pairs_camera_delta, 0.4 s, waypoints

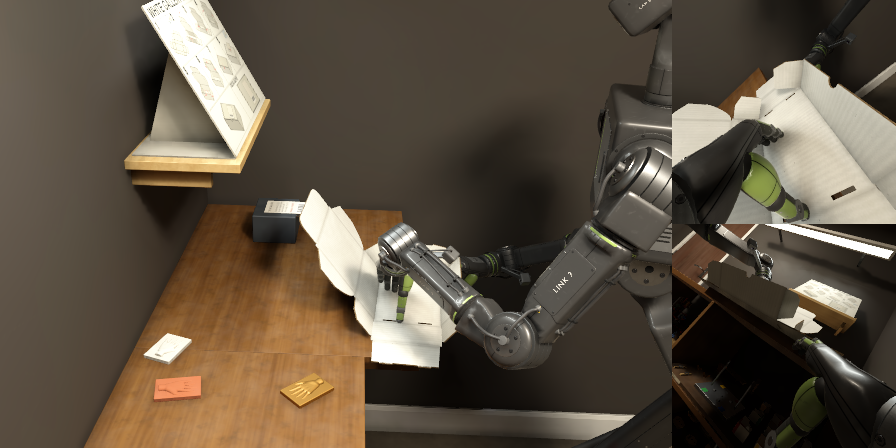R 267 172 1766, -71 70 -8, -54 -61 -59, 96, tips 15 -35 107, 21 129 108, 4 129 110, -12 129 106, -30 123 86. L 137 167 1511, -3 90 44, -8 44 -89, 96, tips 15 12 122, 21 -106 124, 4 -106 125, -13 -107 122, -28 -104 102. Base. Camera 1593, 3 -91 -42

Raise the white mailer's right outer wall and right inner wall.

R: position x=+6 y=-51 z=-12 rotation rx=+4.2 ry=+0.8 rz=-7.5 thumb thumb_x=+0 thumb_y=+14 thumb_z=+11 index index_x=+0 index_y=-21 index_z=+15 middle middle_x=+0 middle_y=-20 middle_z=+15 ring ring_x=+0 ring_y=-21 ring_z=+15 little little_x=+2 little_y=-22 little_z=+18 | L: position x=+3 y=+13 z=+2 rotation rx=-1.5 ry=+0.3 rz=-0.7 grip=-8 thumb thumb_x=+1 thumb_y=-5 thumb_z=+1 middle middle_x=+1 middle_y=+6 middle_z=+2 ring ring_x=+0 ring_y=+0 ring_z=+0 | base forward=+0 left=+0 turn_left=+0.0
